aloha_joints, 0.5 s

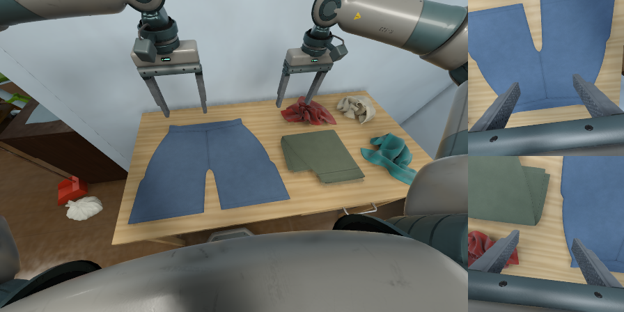R joints 99 53 -88 111 -81 96 -121, 552 -293 1067, -1 0 -100, 0 100 0, 98. L joints 109 28 -90 114 108 -91 87, 500 74 1123, 1 0 -100, 0 100 0, 98. Torso joints 724. Base. Head -9 57. Camera 124 -12 1435, 53 -8 -84, -15 -99 0
[1.898, 0.482, -1.568, 1.995, 1.886, -1.590, 1.519, 0.77, 1.733, 0.925, -1.542, 1.946, -1.415, 1.683, -2.109, 0.77, 0.724, 0.000, 0.000, 0.000, -0.151, 1.001]

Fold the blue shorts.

[1.864, 0.371, -1.583, 2.197, 1.844, -1.489, 1.812, 0.65, 1.662, 0.790, -1.558, 1.687, -1.500, 1.638, -2.240, 0.65, 0.724, 0.000, 0.000, 0.000, -0.151, 1.000]
